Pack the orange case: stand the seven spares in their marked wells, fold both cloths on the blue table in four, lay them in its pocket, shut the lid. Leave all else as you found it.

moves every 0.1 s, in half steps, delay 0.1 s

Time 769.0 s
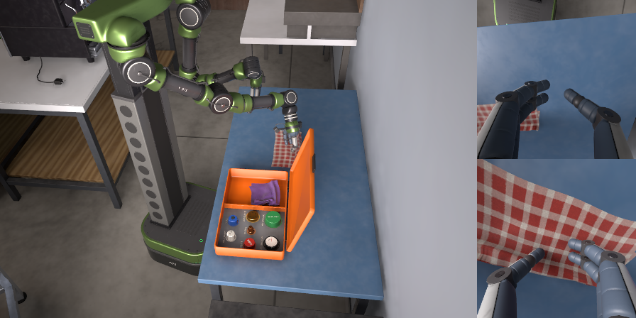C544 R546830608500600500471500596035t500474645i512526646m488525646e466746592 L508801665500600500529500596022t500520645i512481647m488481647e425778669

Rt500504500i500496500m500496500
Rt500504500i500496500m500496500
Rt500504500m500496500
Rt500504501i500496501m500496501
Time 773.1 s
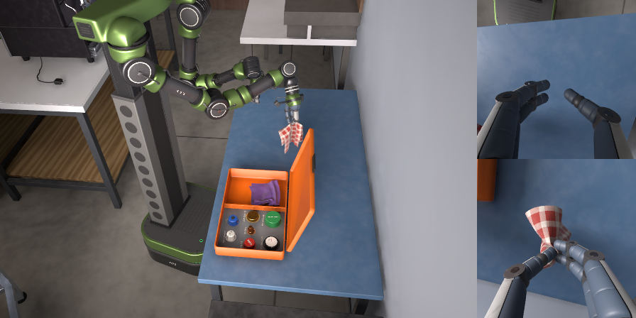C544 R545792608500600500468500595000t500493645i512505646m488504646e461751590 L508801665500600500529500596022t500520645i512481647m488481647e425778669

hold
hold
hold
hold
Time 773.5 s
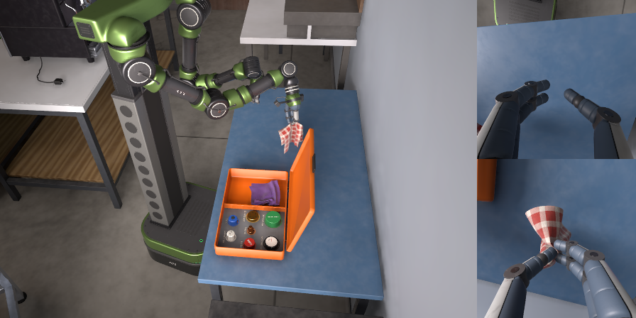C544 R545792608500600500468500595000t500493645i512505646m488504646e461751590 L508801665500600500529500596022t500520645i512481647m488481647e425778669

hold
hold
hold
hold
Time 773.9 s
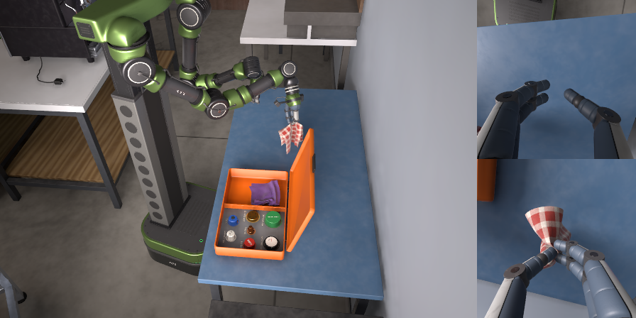C544 R545792608500600500468500595000t500493645i512505646m488504646e461751590 L508801665500600500529500596022t500520645i512481647m488481647e425778669

hold
hold
hold
hold
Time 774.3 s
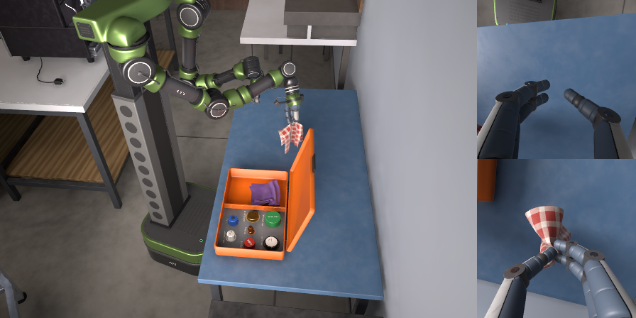C544 R545792608500600500468500595000t500493645i512505646m488504646e461751590 L508801665500600500529500596022t500520645i512481647m488481647e425778669

hold
hold
hold
hold
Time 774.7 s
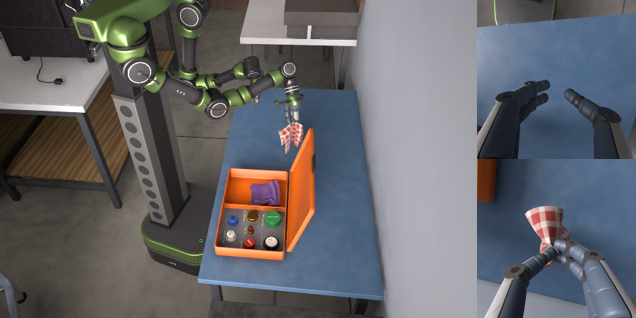C544 R545793608500600500468500595000t500493645i512505646m488504646e461751590 L508801665500600500529500596022t500520645i512481647m488481647e425778669

hold
R480500488498502494500
R457500477496506488500
R425504462492512478500
R401504448491516472500
R385506440489518466500
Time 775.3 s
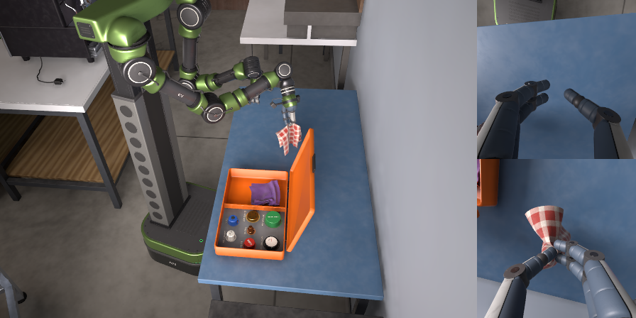C544 R539793604508600497472505596000t500493645i512505646m488504646e451761586 L508801665500600500529500596022t500520645i512481647m488481647e425778669

R379506437489520464500
R379508437489520464500
R379508435491520464500
R379510435491520464500
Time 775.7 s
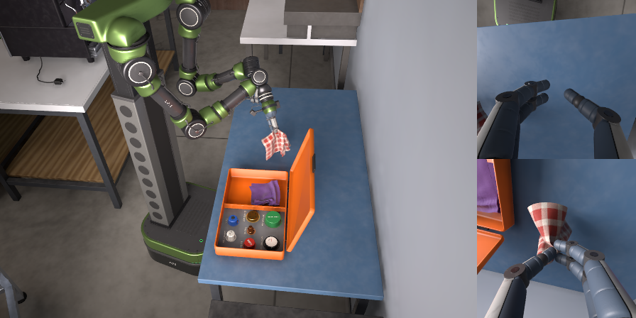C544 R521794594526596490484515598000t500493645i512505646m488504646e428774578 L507801664500600500529500596022t500520645i512481647m488481647e425778669

R384510430493518466500
R400520422496516480500
R422528412500512498500
R450538405504510516500
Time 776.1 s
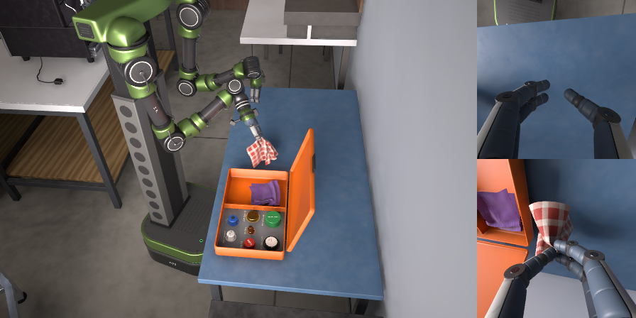C544 R504796583540590484496519598000t500493645i512505646m488504646e409779568 L507801664500600500529500596022t500520645i512481647m488481647e425778669

R470544403507510526500
R484544402509512528500
R488540404509514526500
R488536406510516522500
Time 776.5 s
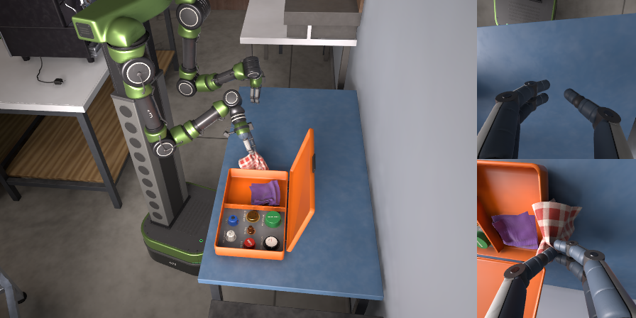C544 R499803568528595486499515599000t500493645i512505646m488504646e406780565 L508801664500600500529500596022t500520645i512481647m488481647e425778669

R488532410510518518500
R488532412510518516500
R488532414508516516500
R490534420508512514500
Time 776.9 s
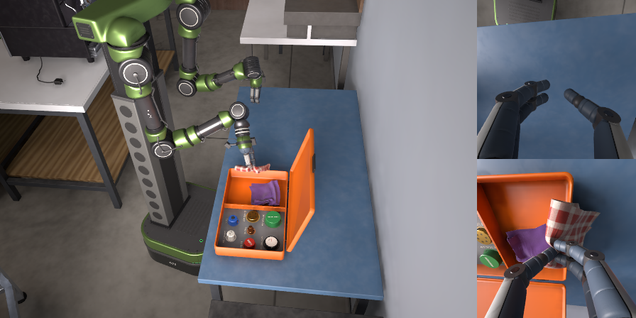C544 R497809553516598489507509599000t500493645i512505646m488504646e407779563 L508801664500600500529500596022t500520645i512481647m488481647e425778669

R490534426508508514500
R491534430508506514500
R491534434510504514500
R491536438508502512500
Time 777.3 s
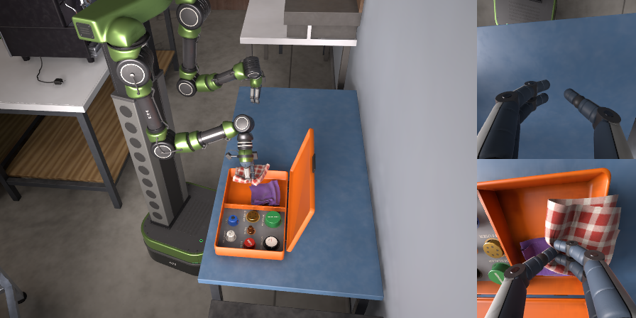C544 R496814543509599493511506599000t500493645i512505646m488504646e409779563 L508801664500600500529500596022t500520645i512481647m488481647e425778669

R491536442508500512500
R493536448506500510500
R493536454506500506500
R495536462504500504500
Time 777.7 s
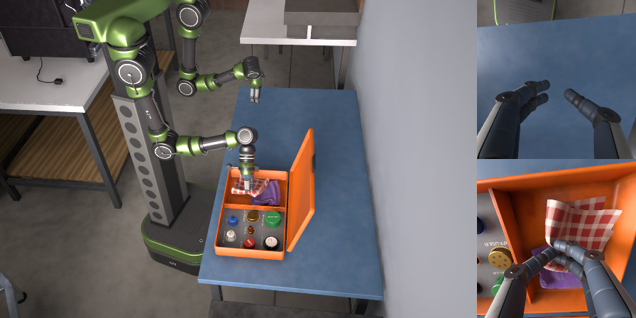C544 R494821532501600499512501599000t500493645i512505646m488504646e411779561 L508801664500600500529500596022t500520645i512481647m488481647e425778669

R495534470
R496522480
R496512488
hold
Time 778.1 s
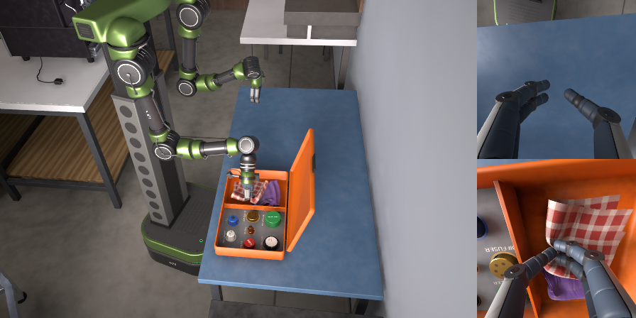C544 R494825528500600500512500599000t500493645i512505646m488504646e411779560 L508801664500600500529500596022t500520645i512481647m488481647e425778669

hold
hold
hold
hold
R498500502
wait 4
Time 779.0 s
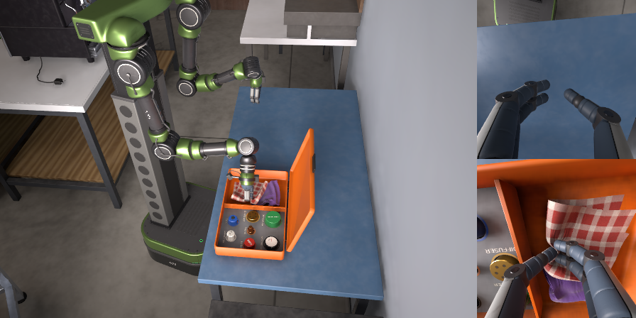C544 R494826527500600500512500599000t500493645i512505646m488504646e411779560 L508801664500600500529500596022t500520645i512481647m488481647e425778669

R500498500t500521489i500484492m500484492
R500496500t500512493i500492495m500493495
Rt500495499i500508499m500508499
Rt500483500i500518500m500519500
Rt500480501i500520501m500521501
R498494502m500516501
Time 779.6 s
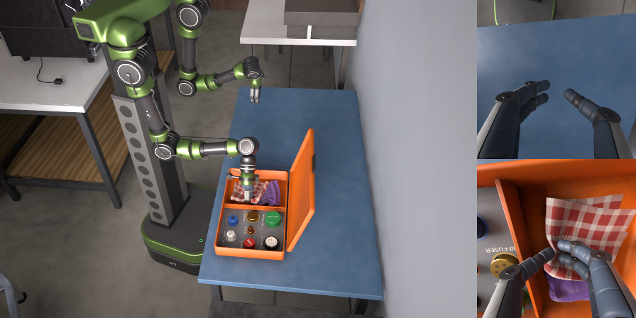C544 R494826527500600500512500599021t500480645i512518646m488518646e411779560 L508801664500600500529500596022t500520645i512481647m488481647e425778669

R498476500t500494501i500507501m500507501
R502450500i500502500
R512412494500496500500
R528382487500492500500
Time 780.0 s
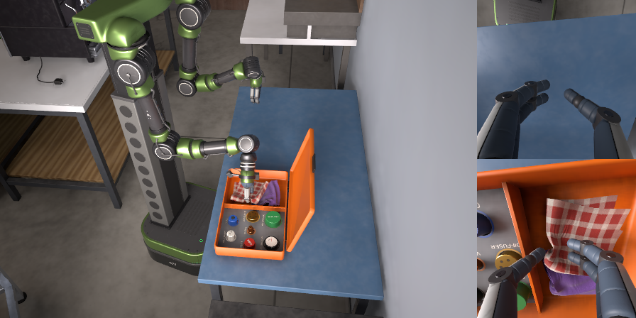C544 R495820527500600500511500599034t500474646i512525647m488525647e413779560 L507801664500600500529500596022t500520645i512481647m488481647e425778669

R550366477500484500500
R569360469500476500500
R583358462500472500500
R587356460498472500500
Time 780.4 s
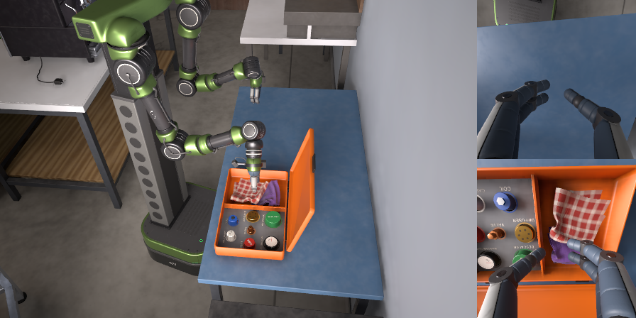C544 R504798523500600500501500600034t500474646i512525647m488525647e426776557 L508801664500600500529500596022t500520645i512481647m488481647e425778669

R591354458498472500500
R591356458498470500500
R593356458500470500500
R593356456500468500500
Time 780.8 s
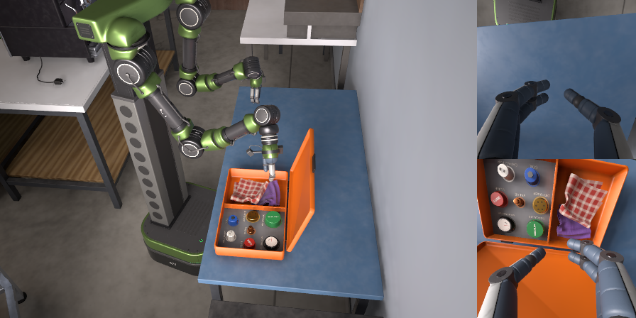C544 R519775516500600500484500599034t500474646i512525647m488525647e446767551 L508801664500600500529500596022t500520645i512481647m488481647e425778669

R593356456500470498500
R593358458500468498500
R597362458500468498500
R601370456500466498500
